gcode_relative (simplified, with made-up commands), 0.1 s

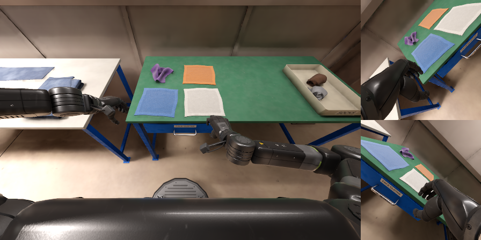R 365 -144 913, 33 4 -94, 93 14 34, 40, tips 15 19 124, 21 74 125, 4 75 125, -13 75 122, -28 76 109. L 398 271 973, 0 0 -100, -97 26 0, 50, tips 15 -14 124, 21 -79 125, 4 -79 125, -13 -80 122, -28 -82 109. Base. Head 0 54. Camera 71 0 1414, 57 0 -82, 0 -100 0

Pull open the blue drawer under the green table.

T1 G91 G1 X-0.5 Y14.0 Z-10.5 A0.3 B-2.4 C-0.8 S36.9
T1 M100 (thumb) 0.0 -4.2 0.0
T2 G91 G1 X0.0 Y0.0 Z0.0 A0.0 B0.0 C0.0 S50.4
